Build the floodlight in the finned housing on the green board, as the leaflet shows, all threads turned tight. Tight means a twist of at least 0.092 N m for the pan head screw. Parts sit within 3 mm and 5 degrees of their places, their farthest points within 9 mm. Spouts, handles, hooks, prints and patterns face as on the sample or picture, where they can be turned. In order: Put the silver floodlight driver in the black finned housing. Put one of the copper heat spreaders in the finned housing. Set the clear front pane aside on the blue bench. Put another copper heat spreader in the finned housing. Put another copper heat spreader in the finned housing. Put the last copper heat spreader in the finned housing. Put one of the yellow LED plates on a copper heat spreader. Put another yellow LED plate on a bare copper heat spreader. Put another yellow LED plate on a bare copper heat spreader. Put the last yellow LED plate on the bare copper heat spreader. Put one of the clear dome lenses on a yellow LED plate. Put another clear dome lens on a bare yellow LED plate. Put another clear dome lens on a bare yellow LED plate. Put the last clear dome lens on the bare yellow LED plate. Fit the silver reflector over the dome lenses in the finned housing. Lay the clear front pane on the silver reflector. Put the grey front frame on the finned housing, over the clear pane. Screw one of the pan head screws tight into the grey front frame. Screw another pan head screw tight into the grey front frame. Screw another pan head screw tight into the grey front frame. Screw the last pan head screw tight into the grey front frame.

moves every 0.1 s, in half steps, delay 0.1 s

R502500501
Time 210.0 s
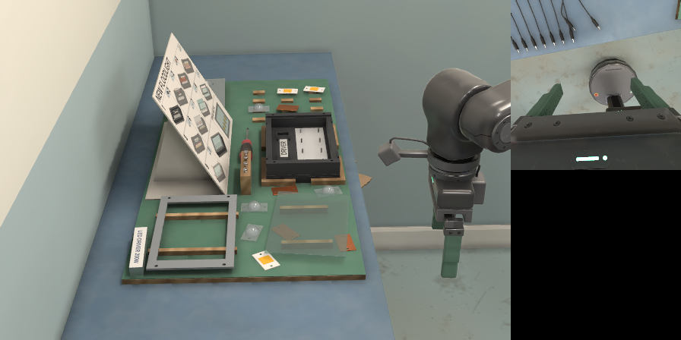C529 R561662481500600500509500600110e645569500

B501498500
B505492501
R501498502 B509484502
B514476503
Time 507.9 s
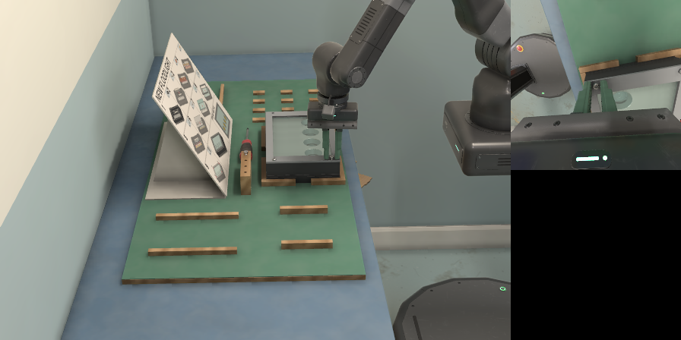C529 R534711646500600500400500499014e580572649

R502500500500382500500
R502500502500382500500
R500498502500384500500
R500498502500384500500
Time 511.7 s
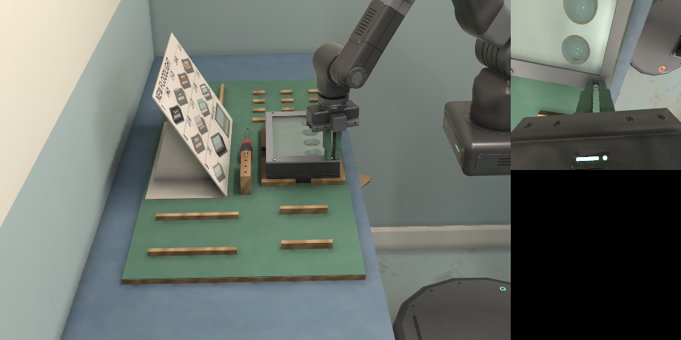C529 R534712646500600500598500518009e579572649

R502498502500616500500
R502498502500614500500
R502498502500598498500
R502498502500574498510
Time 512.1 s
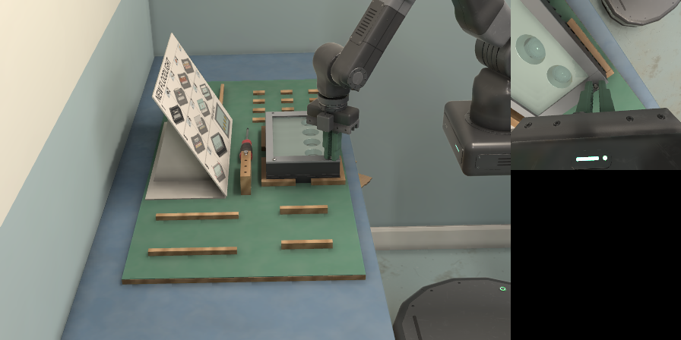C529 R534712646500600500578500437009e579572649

R502498502500542500505
hold
hold
hold
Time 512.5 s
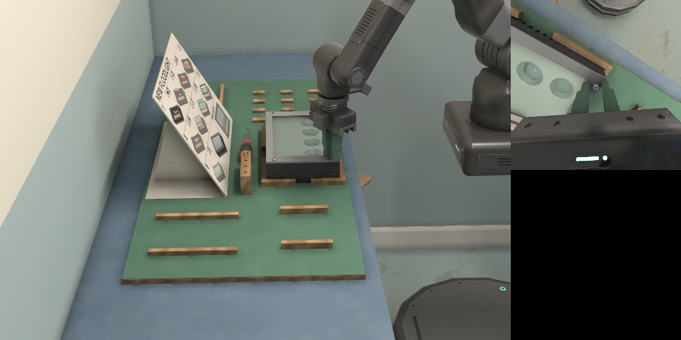C529 R534712646500600500558500419014e579572649

hold
R502498500500494500500
R502496502500470500500
R502496502500442500500
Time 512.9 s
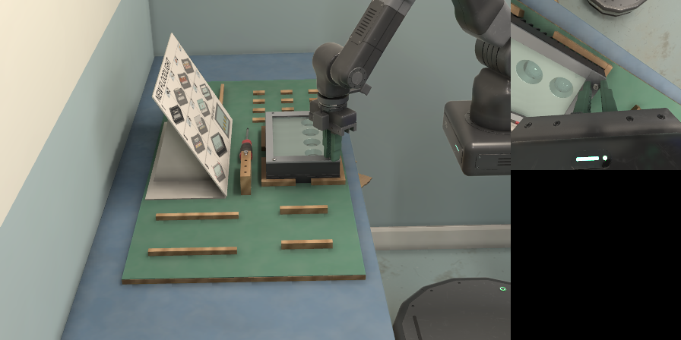C529 R534711646500600500562500422014e579572649

R502498502500412500500
R502498502500392500500
R502498502500386500500
R502498500500384500500
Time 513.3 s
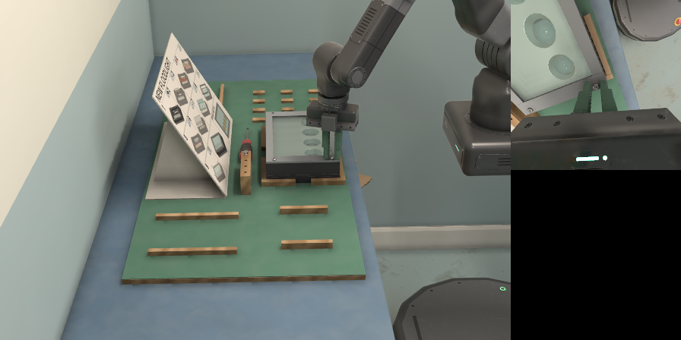C529 R534711646500600500598500480014e580572649

R502498500500382500500
R502498502498382500500
R502498502498384500500
R500500502500384500500
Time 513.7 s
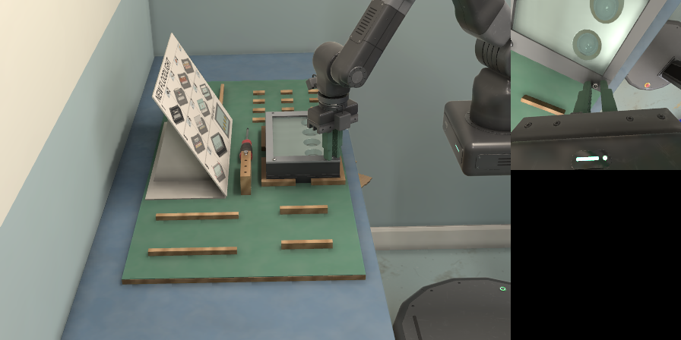C529 R534711646500600499577500564014e580572649

R500500502500382500500
R502498502500382500500
R502498502500384500500
R502498500500384500500
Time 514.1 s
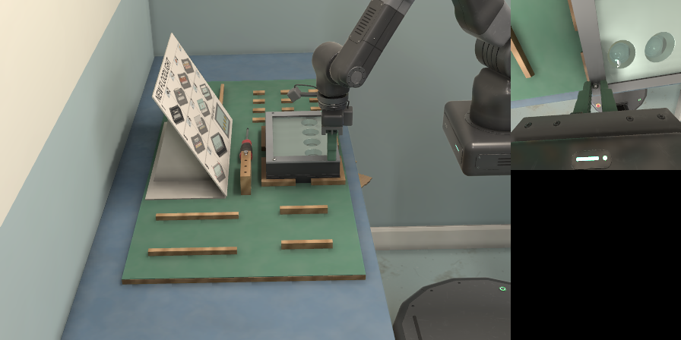C529 R534711646500600500498500600014e580572649

R502498500500384500500
R502498502500384500500
R502500502500382500500
R502500502500382500500
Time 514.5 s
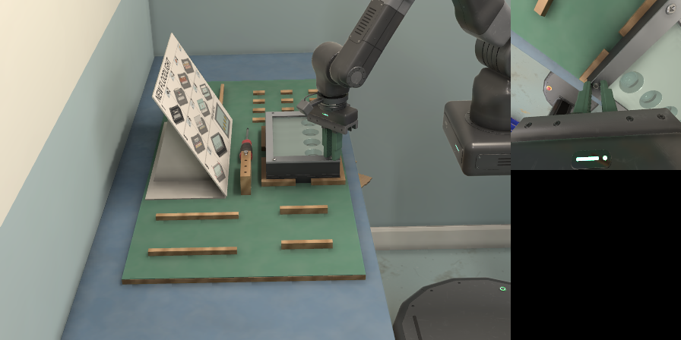C529 R534711646501600500421501561014e580572649

R502498502498384500500
R502498502498384500500
R500498502500384502500
R502498500500382502500
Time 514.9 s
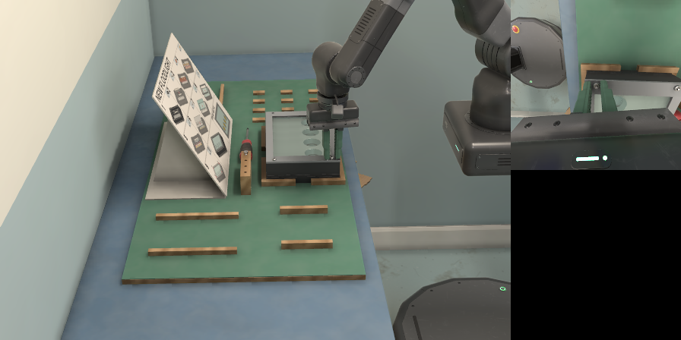C529 R534711646501600500403501477014e580572649

R502498500500382500500
R502500502500384500500
R502500502500384500500
R502498502500386500500
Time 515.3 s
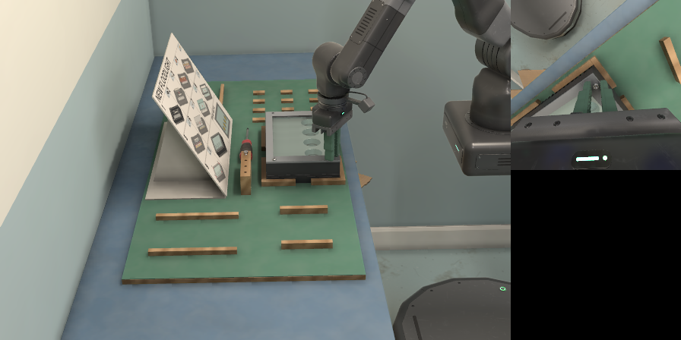C529 R534711646500600500457500410014e580572649

R502498502500402500500
R502500502500426500486
R502502500500460500500
R502500500498486500500
